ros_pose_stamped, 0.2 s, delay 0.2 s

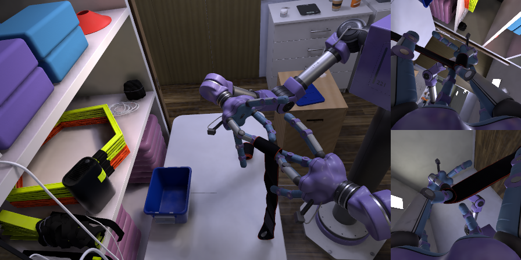R 676 -90 535, 0 97 -22, -94 -8 -33, 29, tips 0 -25 179, 146 0 158, 0 24 179, -146 0 158. L 689 -10 543, 1 -98 -21, 94 -7 33, 0, tips 0 9 183, 115 0 177, 0 -10 184, -115 0 177. Camera 1078 303 1140, -30 -66 -69, -83 54 -15
right_pose: {position: {x: 0.6755, y: -0.0895, z: 0.5352}, orientation: {x: -0.641, y: 0.449, z: 0.359, w: 0.508}}
right_gripper: {position: 0.0292}
right_thumb: {thumb_x: 0.0000, thumb_y: -0.0245, thumb_z: 0.1790}
right_index: {index_x: 0.1460, index_y: 0.0001, index_z: 0.1576}
right_middle: {middle_x: -0.0003, middle_y: 0.0243, middle_z: 0.1792}
right_ring: {ring_x: -0.1459, ring_y: -0.0002, ring_z: 0.1577}
left_pose: {position: {x: 0.6895, y: -0.0096, z: 0.5428}, orientation: {x: 0.636, y: 0.449, z: -0.359, w: 0.515}}
left_gripper: {position: 0.0000}
left_thumb: {thumb_x: 0.0000, thumb_y: 0.0089, thumb_z: 0.1829}
left_index: {index_x: 0.1155, index_y: -0.0002, index_z: 0.1771}
left_middle: {middle_x: 0.0003, middle_y: -0.0103, middle_z: 0.1838}
left_ring: {ring_x: -0.1155, ring_y: -0.0004, ring_z: 0.1768}

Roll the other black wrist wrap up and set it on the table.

right_pose: {position: {x: 0.6770, y: -0.0893, z: 0.5376}, orientation: {x: -0.641, y: 0.449, z: 0.359, w: 0.508}}
right_gripper: {position: 0.0160}
right_thumb: {thumb_x: 0.0000, thumb_y: -0.0176, thumb_z: 0.1791}
right_index: {index_x: 0.1464, index_y: 0.0001, index_z: 0.1574}
right_middle: {middle_x: -0.0003, middle_y: 0.0167, middle_z: 0.1795}
right_ring: {ring_x: -0.1464, ring_y: -0.0002, ring_z: 0.1576}
left_pose: {position: {x: 0.6895, y: -0.0096, z: 0.5428}, orientation: {x: 0.637, y: 0.449, z: -0.359, w: 0.514}}
left_thumb: {thumb_x: 0.0000, thumb_y: -0.0053, thumb_z: 0.1757}
left_index: {index_x: 0.1150, index_y: -0.0002, index_z: 0.1772}
left_middle: {middle_x: 0.0003, middle_y: 0.0097, middle_z: 0.1742}
left_ring: {ring_x: -0.1162, ring_y: -0.0003, ring_z: 0.1769}
